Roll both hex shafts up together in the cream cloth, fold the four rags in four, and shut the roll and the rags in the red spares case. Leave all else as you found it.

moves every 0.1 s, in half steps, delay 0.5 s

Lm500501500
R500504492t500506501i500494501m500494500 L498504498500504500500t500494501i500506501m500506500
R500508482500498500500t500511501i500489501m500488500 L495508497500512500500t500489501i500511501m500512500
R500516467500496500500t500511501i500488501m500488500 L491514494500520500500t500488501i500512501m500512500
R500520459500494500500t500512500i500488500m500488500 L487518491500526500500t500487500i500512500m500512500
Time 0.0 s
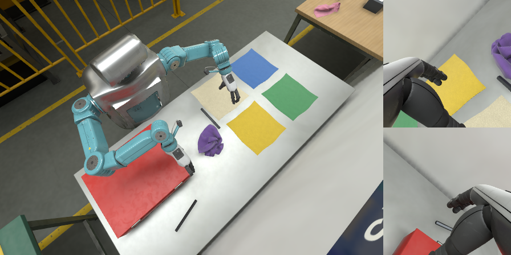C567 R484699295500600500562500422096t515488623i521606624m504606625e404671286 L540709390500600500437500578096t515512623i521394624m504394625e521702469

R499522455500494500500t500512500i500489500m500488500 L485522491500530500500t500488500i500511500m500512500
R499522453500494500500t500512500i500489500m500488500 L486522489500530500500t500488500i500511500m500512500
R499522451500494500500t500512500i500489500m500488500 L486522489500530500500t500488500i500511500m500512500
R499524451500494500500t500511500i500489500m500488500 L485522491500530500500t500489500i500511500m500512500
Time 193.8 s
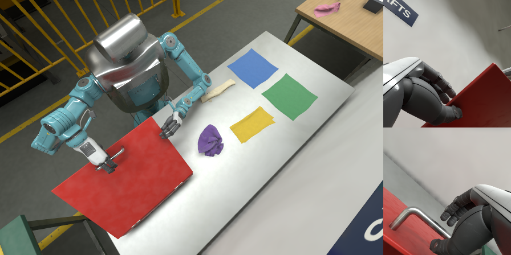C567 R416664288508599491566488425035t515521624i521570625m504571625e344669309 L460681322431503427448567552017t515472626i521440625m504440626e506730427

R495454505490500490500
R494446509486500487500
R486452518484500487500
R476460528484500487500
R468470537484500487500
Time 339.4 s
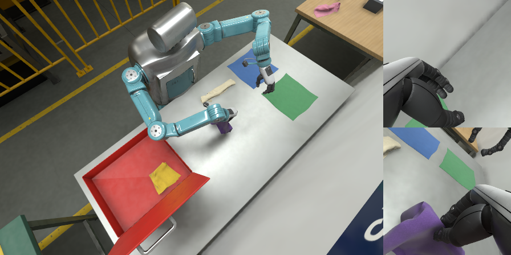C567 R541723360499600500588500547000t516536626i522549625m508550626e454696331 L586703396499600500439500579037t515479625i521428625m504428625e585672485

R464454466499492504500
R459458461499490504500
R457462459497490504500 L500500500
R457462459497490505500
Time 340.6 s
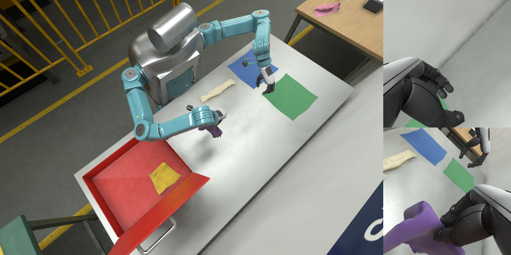C567 R520696341495600496581506558000t516536626i522549625m508550626e444681325 L586703396499600500439500579037t515479625i521428625m504428625e585673485

R446500453
R446500453498498502500
R446500453498498502500e460494496
R448498453500496502500e462494499
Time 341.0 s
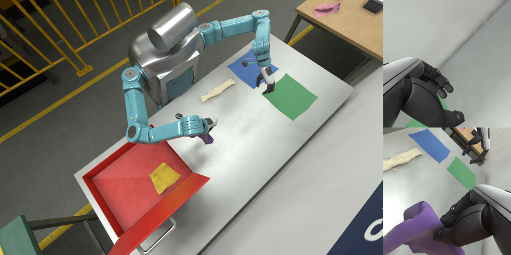C567 R509694331494600496580507559000t516536626i522549625m508550626e435681322 L586703396499600500439500579037t515479625i521428625m504428625e585673485

R446498453e468494498
R446500453500498502500e470498498
R446500453498498502500e472494499
R448498453e471492500
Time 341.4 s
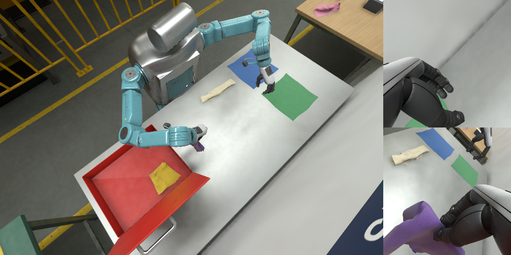C567 R497694321494600495579508561000t516536626i522549625m508550626e427682321 L586703396499600500439500579037t515479625i521428625m504428625e585673485

R448498453500498502500e473484501
R446500453500496502500e471482502
R446500453
R448498455498498502500
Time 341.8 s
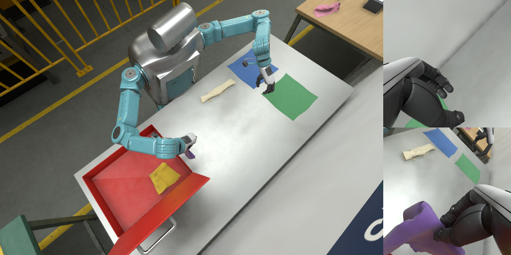C567 R486694310493600495578509562000t516536626i522549625m508550626e419681320 L586703396499600500439500579037t515479625i521428625m504428625e585673485

R460500466500498502500e485484503
R474500477e489482502
R486500489
hold
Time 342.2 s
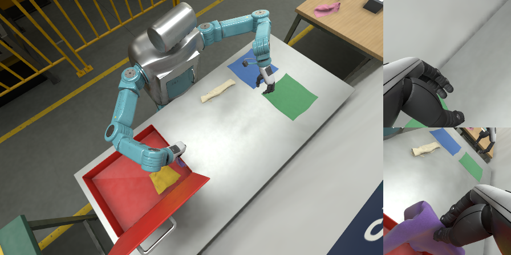C567 R475694300493600494576509564000t516536626i522549625m508550626e413678321 L586703396499600500439500579037t515479625i521428625m504428625e585672485

R500500500
hold
hold
hold
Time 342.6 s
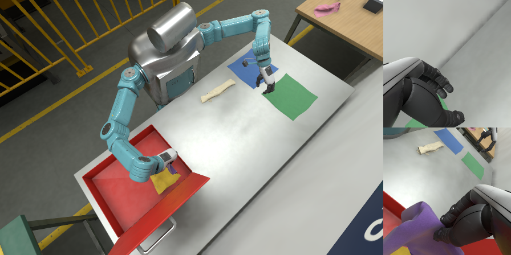C567 R467694294492600494576510565000t516536626i522549625m508550626e410675321 L586703396499600500439500579037t515479625i521428625m504428625e585672485

hold
B500496500
B500488500
B500479500
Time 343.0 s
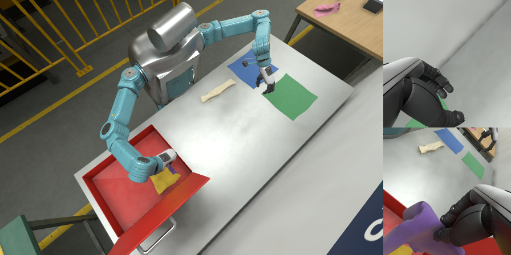C567 R467694294492600494575510565000t516536626i522549625m508550626e410675321 L586703396499600500439500579037t515479625i521428625m504428625e585672485

B500470500
B500462500
B499455500
B499448500
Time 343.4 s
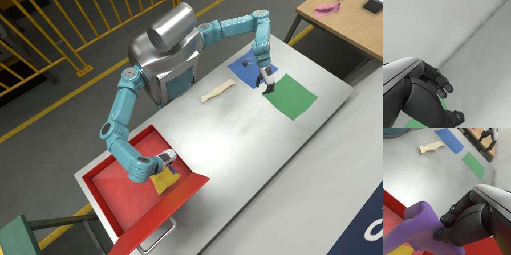C567 R467694293492599494575510565000t516536626i522549625m508550626e409675321 L585703395499600500439500579037t515479625i521428625m504428625e585672485

B500442500
B500438500
B500435500
B500433500
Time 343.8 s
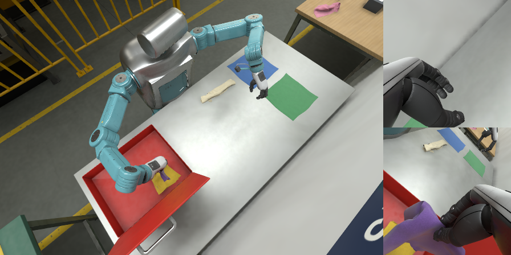C567 R455694284492599494575510565000t516536626i522549625m508550626e400675313 L574703386499600500439500579037t515479625i521428625m504428625e575672477

B499431500
B499431500
B500432500
B500434500
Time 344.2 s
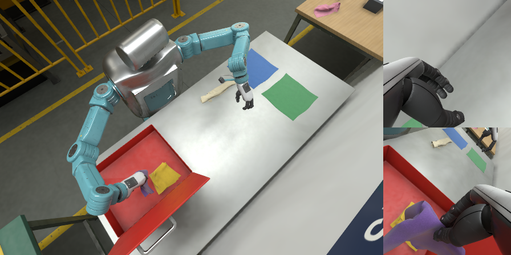C567 R435694268492599494576510565000t516536626i522549625m508550626e381675298 L554703370499600500439500579037t515479625i521428625m504428625e556672462

B500438500
B500443500
B500449500
B499455500
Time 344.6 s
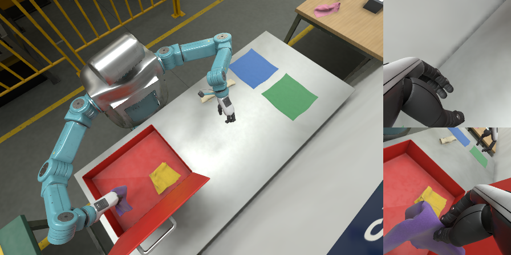C567 R411694249492599494576510565000t516536626i522549625m508550626e357675279 L530703351500600500439500579037t515479625i521428625m504428625e532672443

B499462500
B500470500
B500478500
B500487500
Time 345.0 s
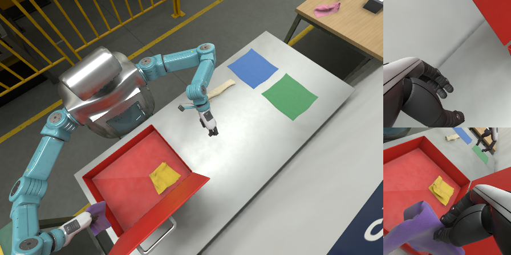C567 R390694232492600494576510565000t516536626i522549625m508550626e336675261 L509703334500600500439500579037t515479625i521428625m504428625e511672426

hold
hold
hold
hold
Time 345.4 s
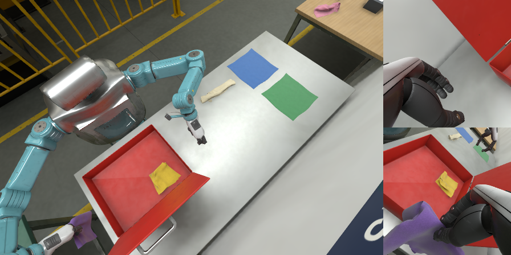C567 R378694223492600494576510565000t516536626i522549625m508550626e322675251 L497703324500600500439500579037t515479625i521428625m504428625e498672415

hold
hold
hold
hold
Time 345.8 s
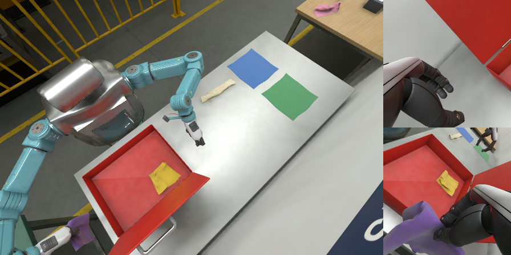C567 R377694222492599494575510565000t516536626i522549625m508550626e320675249 L496703324499600500439500579037t515479625i521428625m504428625e495672413

hold
hold
hold
hold
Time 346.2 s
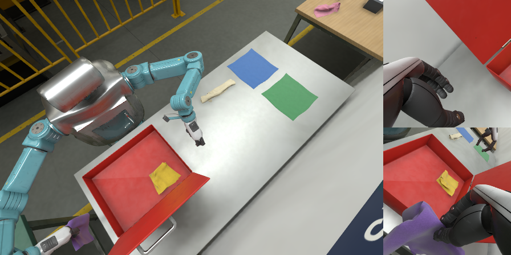C567 R377694221492599494575510565000t516536626i522549625m508550626e320675249 L496703323499600500439500579037t515479625i521428625m504428625e495672413

hold
hold
hold
hold
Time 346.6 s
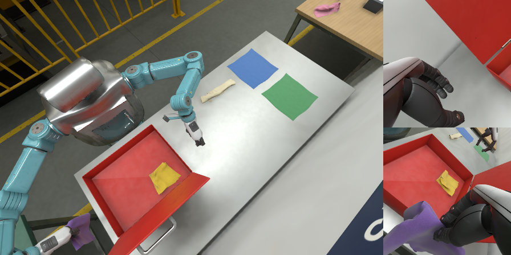C567 R377694221492599494576510565000t516536626i522549625m508550626e320675249 L496703323499600500439500579037t515479625i521428625m504428625e495672413

hold
hold
hold
hold
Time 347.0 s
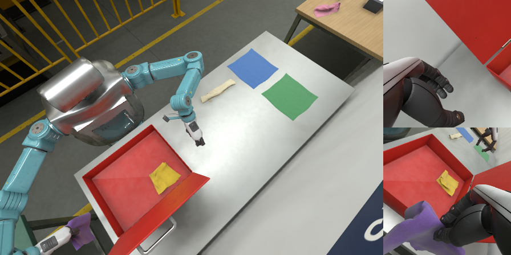C567 R377694221492599494576510565000t516536626i522549625m508550626e320675249 L496703323499600500439500579037t515479625i521428625m504428625e495672413

hold
hold
hold
R500510500
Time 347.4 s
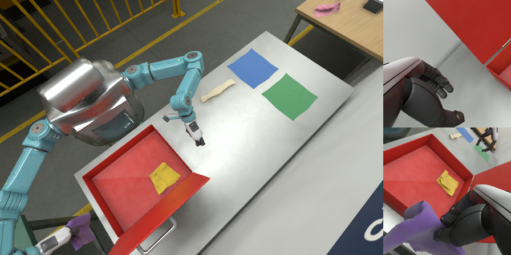C567 R377694221492599494576510565000t516536626i522549625m508550626e320675249 L496703323499600500439500579037t515479625i521428625m504428625e495672413

R502522498498500502500
R503534496495500503500
R505540497495500505500
R504542499497500505500
R506540499497500504500
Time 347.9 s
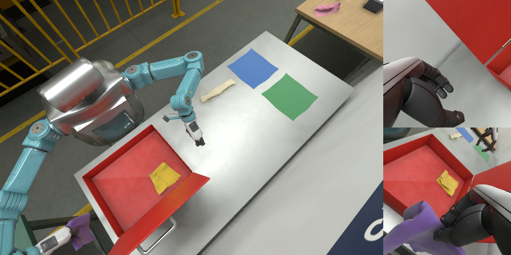C567 R377694221492599494576510565000t516536626i522549625m508550626e320675249 L496703323499600500439500579037t515479625i521428625m504428625e495672413

R511540506495500503500
R516536513495500505500
R519534516495500505500
R523534517495500503500
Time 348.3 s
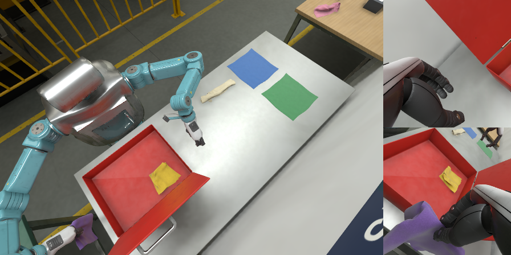C567 R377700221490599491575513564000t516536626i522549625m508550626e319678249 L496703323499600500439500579037t515479625i521428625m504428625e495672413

R524530521497500505500
R526524523495500507500
R529520526493500507500
R533516527493500507500
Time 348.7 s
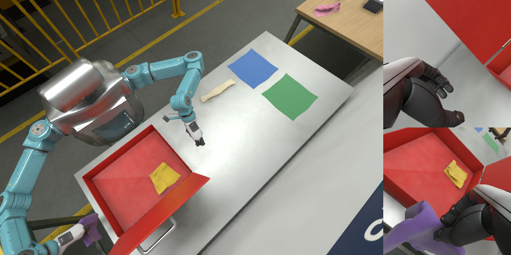C567 R379709222487598489575518564000t516536626i522549625m508550626e318681249 L496703323499600500439500579037t515479625i521428625m504428625e495672413

R533516527494500509500e523496498
R533516527494500509500
R531516527493500507500
R529520526493500507500
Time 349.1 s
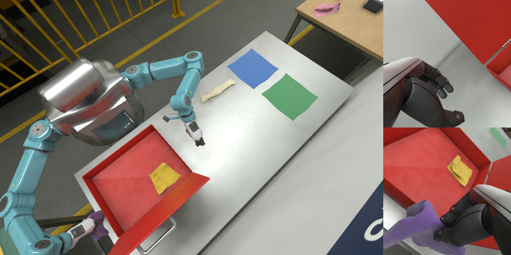C567 R384715226482597485574523563000t516536626i522549625m508550626e320684249 L496703323499600500439500579037t515479625i521428625m504428625e495672413

R529522526495500507500
R531520527495500507500
R530522524495500507500
R528524524495500507500
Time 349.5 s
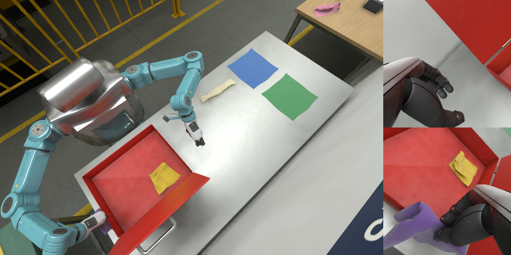C567 R391718231477595480573531562000t516536626i522549625m508550626e324684248 L496703323499600500439500579037t515479625i521428625m504428625e495672413

R528526524495500507500
R526526523495500507500
R521520518495500505500
R512514511
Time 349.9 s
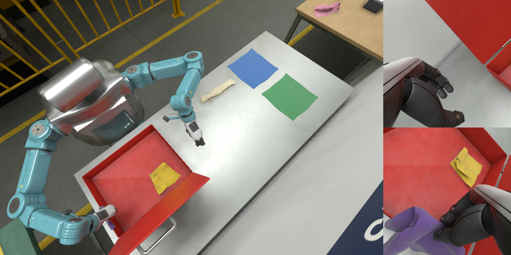C567 R397722237472593476571537560000t516536626i522549625m508550626e330685248 L496703323499600500439500579037t515479625i521428625m504428625e495672413

R505508505
hold
hold
hold
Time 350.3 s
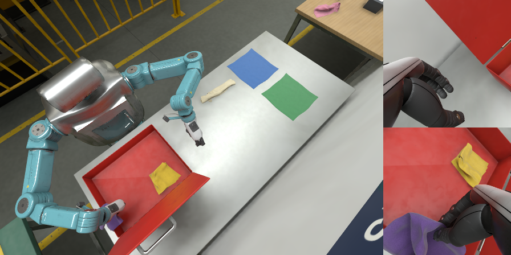C567 R403728242467590472569543558000t516536626i522549625m508550626e336687249 L496703323499600500439500579037t515479625i521428625m504428625e495672413

R500500500500500502500
hold
hold
R505504503
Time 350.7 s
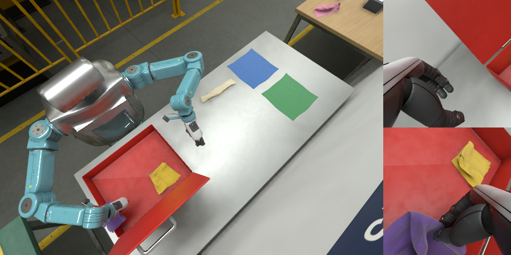C567 R404730243466589471568545558000t516536626i522549625m508550626e338688249 L496703323499600500439500579037t515479625i521428625m504428625e495672413

R511510508498500502500
R517518516497500504500
R521520518495500505500
R523522519
R521522518497500504500
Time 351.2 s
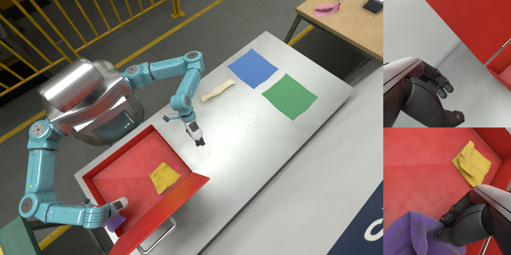C567 R404730243465589471568545558000t516536626i522549625m508550626e338688249 L496703323499600500439500579037t515479625i521428625m504428625e495672413

R521524518497500505500
R521524516495500505500
R521526516495498505500
R519526518495498505500e525502507
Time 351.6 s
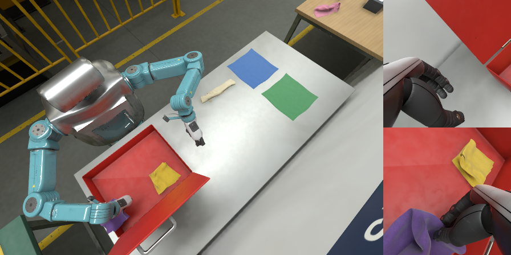C567 R408733246463588469567548557000t516536626i522549625m508550626e342689250 L496703323499600500439500579037t515479625i521428625m504428625e495672413

R519526518495500505500
R521524518495500505500
R521524516495500503500
R523524519495500503500
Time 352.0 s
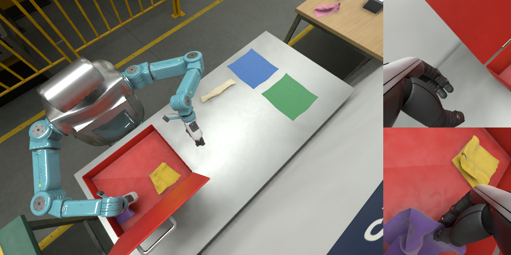C567 R412738249460585467565552555000t516536626i522549625m508550626e347691252 L496703323499600500439500579037t515479625i521428625m504428625e495672413

R523524519497500505500
R521522518497500505500
R516518513497500504500
R511512508498500502500
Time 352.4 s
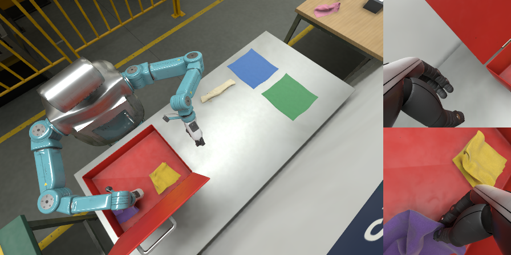C567 R416743253457582463563557554000t516536626i522549625m508550626e353692253 L496703323500600500439500579037t515479625i521428625m504428625e495673413

R505506503498500502500
hold
hold
hold
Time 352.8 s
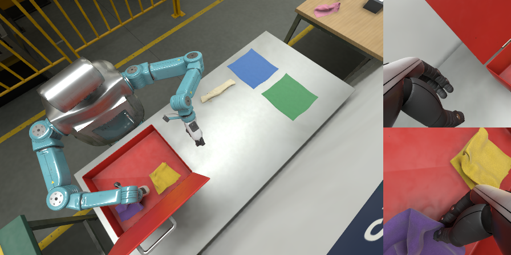C567 R421748257454580461561560552000t516536626i522549625m508550626e360694256 L496703323500600500439500579037t515479625i521428625m504428625e495673413

hold
Rt502532486i497482491m497490494
R502498502t500515494i499499499m496502498
Rt499493499i499514501m496516500
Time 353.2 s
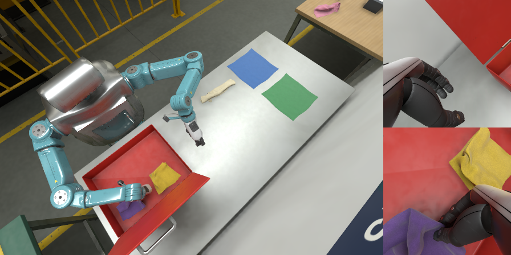C567 R422750258453579460560562551000t516536626i522549625m508550626e362695258 L496703323499600500439500579037t515479625i521428625m504428625e495673413

R504496503t499486499i499515499m498517500
R504494503t500482499i499520499m499514499
R505492505t500489500i500512500m500510500
R505492505502500498500t500496500m500505500
R507490505503500496500
R509486506503500495500t500501500i500499500
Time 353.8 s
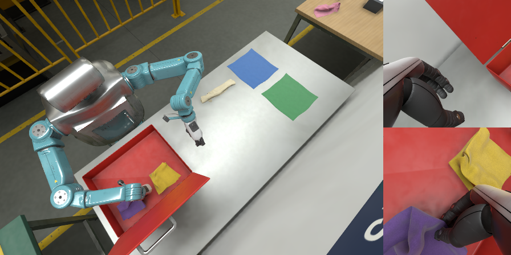C567 R422749258453579460560562551002t515538624i521554626m505555625e362695258 L496703323499600500439500579037t515479625i521428625m504428625e495673413

R510482510505500493500
R512478511507500493500
R512476511505500493500
R509482508503500496500
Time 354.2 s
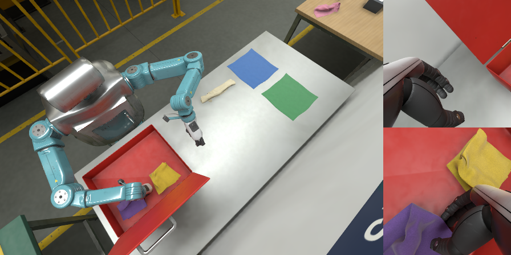C567 R423748259453579460560561551035t515521624i521572626m504571625e363694258 L496703323499600500439500579037t515479625i521428625m504428625e495673413

hold
hold
hold
R503484505503500496500t500495500i500505500m500505500
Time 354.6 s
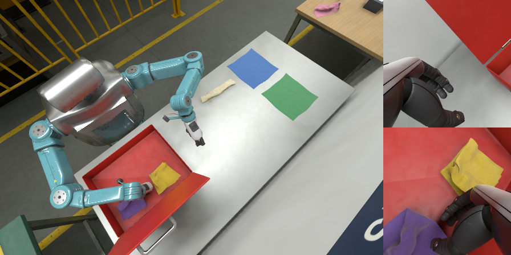C567 R425744261457583463563556554034t515522624i521571626m504571625e363693258 L496703323499600500439500579037t515479625i521428625m504428625e495673413

R508466510508500491500t500489500i500511500m500511500
R506450511513500484500t500488500i500512500m500512500
R500442510516500481500
R493436507519500477500e461484480
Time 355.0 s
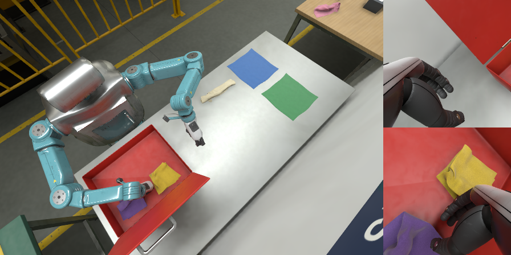C567 R426742262458584465564555554034t515522624i521571626m504571625e363692258 L496703323499600500439500579037t515479625i521428625m504428625e495673413

R489438504521500478500
R489450502516500483500
R494468501511500488500
R498484502
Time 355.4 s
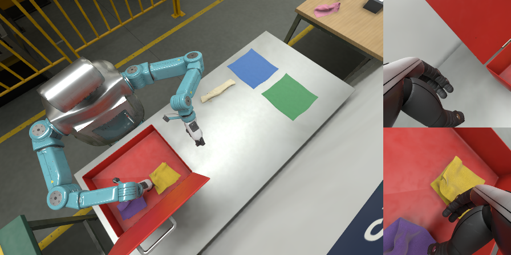C567 R428734264465589470568546558055t515512624i521582626m504582625e361691257 L496703323499600500439500579037t515479625i521428625m504428625e495673413

R498496502502500498500
hold
hold
hold
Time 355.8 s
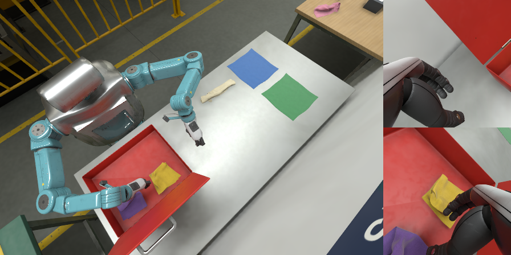C567 R426723265479596481573528562059t515510624i521584626m504584625e354688253 L496703323499600500439500579037t515479625i521428625m504428625e495672413

hold
hold
R502502500
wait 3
R497502495500510500500t500507500i500496500m500494500
R494504491500520500500t500512500i500490500m500489500
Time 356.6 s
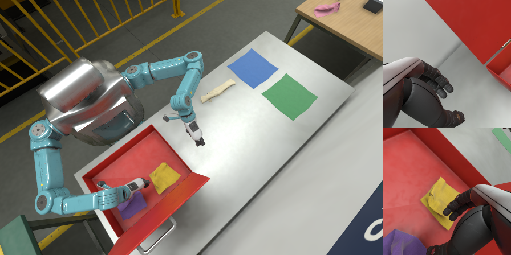C567 R426722266480597483573526563059t515510624i521584626m504584625e352689253 L496703323499600500439500579037t515479625i521428625m504428625e495672413

R491508484500528498500t500513500i500489500m500488500
R488510479500534498500t500511500i500488500m500488500
R486512479500536498500t500510500i500487500m500488500
R488512477500536498500t500509500i500486500m500488500
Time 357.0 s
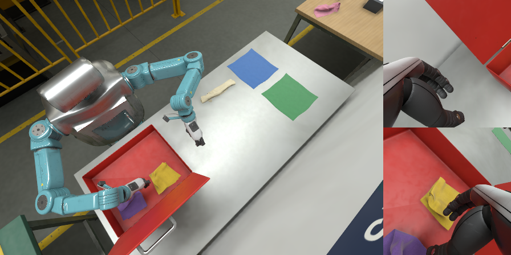C567 R426722266480597483574526562059t515510624i521584626m504584625e352689253 L496703323499600500439500579037t515479625i521428625m504428625e495672413

R488512479500536498500t500510500i500493500
R488510479500536498500t500506500i500493499m500494500
R486510479498538500500t500504500m500496500
R486510479498538500500t500501499m500499499
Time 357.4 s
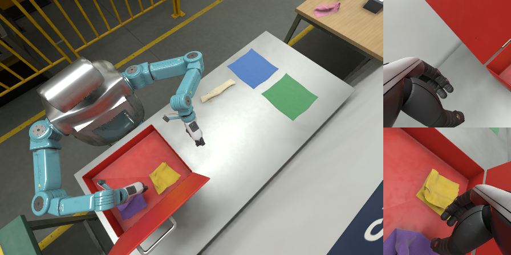C567 R424724262478597488586525545031t515524624i521570626m504569626e348690251 L496703323499600500439500579037t515479625i521428625m504428625e495672413

R486512479500536498500t500507498i500494499m500497499e472500497
R488512479500536498500t500501500i500499500m500499500e476498497
R486512479500536498500t500505499i500498499m500498500
R488512479500536498500t501508498i500496498m500497499
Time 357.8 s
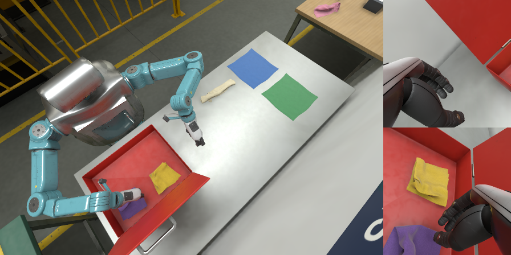C567 R421726258477597494595524521010t515534625i521559626m504559626e342691250 L496703323499600500439500579037t515479625i521428625m504428625e495673413

R486510477498536498500t500499501i500502501m500501500
R486510479498536500500
R486510479500538500500i500503501
R488512479500538498500
